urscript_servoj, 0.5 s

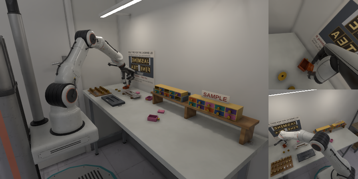R joints -35 35 80 -32 35 21, 695 418 53, 3 -5 -100, 94 35 1, 19, tips 21 38 176, 21 93 178, 9 63 90, -14 60 80, -31 59 73. Torso joints 339. Base. Camera -42 -792 405, 53 80 -28, 82 -57 -4
servoj([-0.6184, 0.6185, 1.3936, -0.5628, 0.6183, 0.3687])
rq_move(220)
set_thumb([0.021, 0.038, 0.176])
set_index([0.021, 0.093, 0.178])
set_middle([0.009, 0.063, 0.090])
set_ring([-0.014, 0.060, 0.080])
set_little([-0.031, 0.059, 0.073])
set_torso([0.339])
set_base([0.000, 0.000, 0.0000])

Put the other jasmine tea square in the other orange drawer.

servoj([-0.6665, 0.6517, 1.3389, -0.7212, 0.7131, 0.5684])
rq_move(249)
set_thumb([0.022, 0.045, 0.175])
set_index([0.023, 0.088, 0.176])
set_middle([0.009, 0.063, 0.091])
set_little([-0.030, 0.059, 0.073])
